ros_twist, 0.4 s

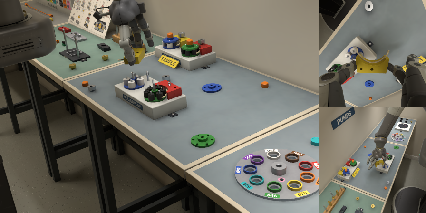R 473 125 126, 8 -9 -99, 70 72 0, 77, tips 0 -53 175, 30 103 173, 0 47 178, -30 94 176. Base. Camera -175 -1113 602, 45 78 -44, 84 -54 -10

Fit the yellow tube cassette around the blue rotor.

twist: {linear: {x: -0.001, y: -0.102, z: -0.004}, angular: {x: 0.00, y: 0.00, z: 1.54}}
gripper: {position: 0.062}
thumb: {thumb_x: 0.000, thumb_y: 0.000, thumb_z: 0.000}
index: {index_x: 0.000, index_y: 0.000, index_z: 0.000}
middle: {middle_x: 0.000, middle_y: 0.000, middle_z: 0.000}
ring: {ring_x: 0.000, ring_y: 0.000, ring_z: 0.000}
cmd_vel: {linear: {x: 0.000, y: 0.000}, angular: {z: 0.000}}
